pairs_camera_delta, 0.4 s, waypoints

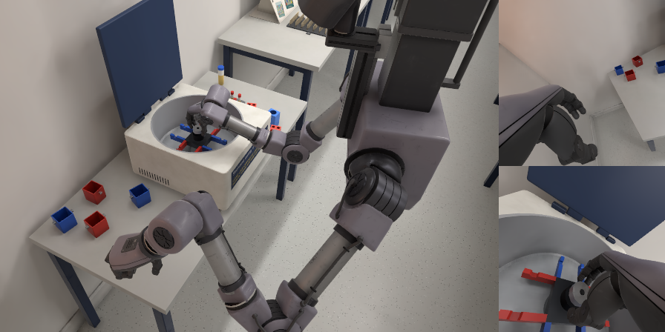R -196 -142 1552, -3 70 71, -68 -54 50, 49, tips 15 15 124, 23 78 125, 5 79 125, -11 41 63, -27 38 58. L -237 218 874, -3 70 71, 98 16 -11, 55, tips 15 -12 124, 24 -82 125, 5 -82 125, -11 -40 66, -27 -37 59. Base. Camera 1183, 4 -70 -71

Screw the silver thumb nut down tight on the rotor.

R: position x=+0 y=-1 z=+0 rotation rx=+1.6 ry=-33.6 rz=-34.0 grip=-1 thumb thumb_x=+0 thumb_y=+0 thumb_z=+0 index index_x=+0 index_y=-1 index_z=+0 middle middle_x=+0 middle_y=-2 middle_z=+0 ring ring_x=+0 ring_y=-1 ring_z=+3 little little_x=+0 little_y=+0 little_z=+1 | L: position x=+0 y=+0 z=+0 rotation rx=+0.0 ry=+0.0 rz=+0.0 thumb thumb_x=-1 thumb_y=+0 thumb_z=+0 index index_x=+0 index_y=+0 index_z=+0 middle middle_x=+0 middle_y=+0 middle_z=+0 ring ring_x=+0 ring_y=+0 ring_z=+0 little little_x=+0 little_y=+0 little_z=+0 | base forward=+0 left=+0 turn_left=+0.0
